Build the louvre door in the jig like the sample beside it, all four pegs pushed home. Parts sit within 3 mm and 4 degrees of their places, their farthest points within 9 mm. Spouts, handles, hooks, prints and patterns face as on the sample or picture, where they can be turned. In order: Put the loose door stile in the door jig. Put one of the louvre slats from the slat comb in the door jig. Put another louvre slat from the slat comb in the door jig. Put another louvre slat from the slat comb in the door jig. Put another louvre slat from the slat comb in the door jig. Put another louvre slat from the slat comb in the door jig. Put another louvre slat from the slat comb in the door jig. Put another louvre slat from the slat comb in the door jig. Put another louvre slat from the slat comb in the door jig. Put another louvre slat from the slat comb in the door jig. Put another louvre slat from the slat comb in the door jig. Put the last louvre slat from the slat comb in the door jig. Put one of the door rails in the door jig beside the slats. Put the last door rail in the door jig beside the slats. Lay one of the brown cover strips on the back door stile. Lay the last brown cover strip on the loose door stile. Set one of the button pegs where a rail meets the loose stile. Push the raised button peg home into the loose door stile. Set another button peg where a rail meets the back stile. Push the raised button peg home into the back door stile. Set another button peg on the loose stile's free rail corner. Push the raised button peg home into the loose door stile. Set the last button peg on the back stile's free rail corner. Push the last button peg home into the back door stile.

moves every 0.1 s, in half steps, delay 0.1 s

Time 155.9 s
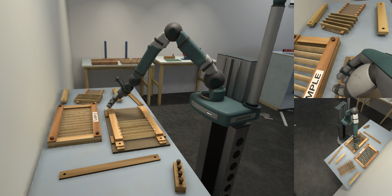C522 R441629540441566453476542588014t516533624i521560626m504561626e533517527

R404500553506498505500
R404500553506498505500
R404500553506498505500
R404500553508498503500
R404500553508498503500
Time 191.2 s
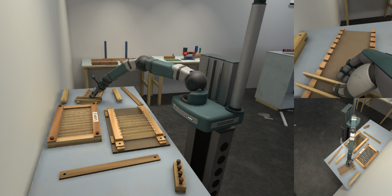C522 R396645608432570477499530595013t515533624i521561625m504561625e498562546

hold
Rt500505500i500495500m500495500
hold
Rt500505500i500495500m500495500
Ri500495500
Rt500499500i500495500m500501500
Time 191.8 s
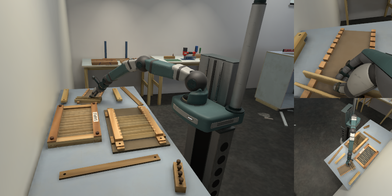C522 R396645608432570477499530595005t515536625i522556625m504556625e498562546

Rt500502499i499499499m500499499
Rt500507498i499498499m500498499
Rt501512496i499497498m500496499
R500500500t501512496i500494498
R499490502
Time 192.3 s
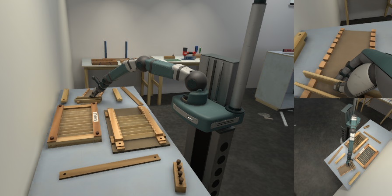C522 R396645608432570477499530595002t515538624i521554625m504556625e498562546

R500476503t501510497
R500452503t501508497i499495498
R503438500500500500500t501507498i499496498
R510428490
R525436477498500499500t501509497i500495498
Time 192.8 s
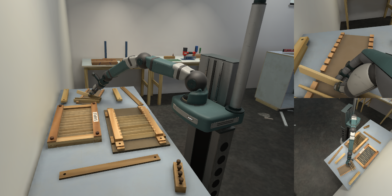C522 R397634608432570477499530595002t515538624i521555625m504555625e500552545

R547458455496502499500t501510497i500494498
R567482435494502498500t501507498i500496499m500498499
R577496425494502498500t501508498i499495498m500497498
R578500424494502498500i499494497
R578502424494502498500t501510497i499493497m500496498
